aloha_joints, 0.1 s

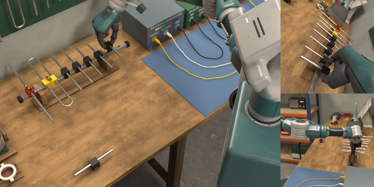R joints 89 66 -100 59 131 -65 -74, 578 -439 113, 1 -1 -100, 58 82 0, 8, tips 16 30 124, 16 62 125, 6 45 63, -10 42 56, -22 41 51. Torso joints 615. Base. Camera 145 559 1086, 19 -63 -76, -96 -30 0
[1.545, 1.152, -1.743, 1.031, 2.282, -1.134, -1.284, 0.09, 0.016, 0.030, 0.124, 0.016, 0.062, 0.125, 0.006, 0.045, 0.063, -0.010, 0.042, 0.056, -0.022, 0.041, 0.051, 0.615, 0.000, 0.000, 0.000]

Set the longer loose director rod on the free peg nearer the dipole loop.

[1.555, 1.148, -1.792, 1.032, 2.310, -1.101, -1.299, 0.00, 0.017, 0.043, 0.120, 0.017, 0.049, 0.121, 0.006, 0.044, 0.063, -0.010, 0.042, 0.056, -0.021, 0.041, 0.051, 0.614, 0.000, 0.000, 0.000]
